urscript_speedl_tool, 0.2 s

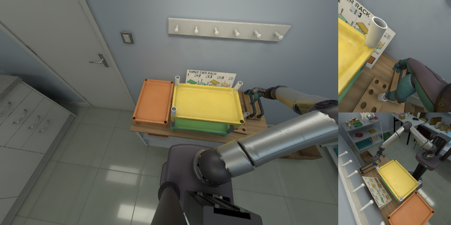R 607 692 501, 0 100 -1, 20 1 98, 67, tips 15 6 124, 24 87 125, 6 87 125, -10 40 66, -21 40 59. Base. Camera 958, 0 88 48, 100 0 0

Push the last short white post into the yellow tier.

speedl(in_tool([-0.135, -0.044, 0.200, -0.02, 0.02, 0.11]), a=5)
rq_move(79)
set_thumb([0.000, 0.000, 0.000])
set_index([0.000, 0.000, 0.000])
set_middle([0.000, 0.000, 0.000])
set_ring([0.000, 0.000, 0.000])
set_little([0.000, 0.000, 0.000])
set_base([0.000, 0.000, 0.00])
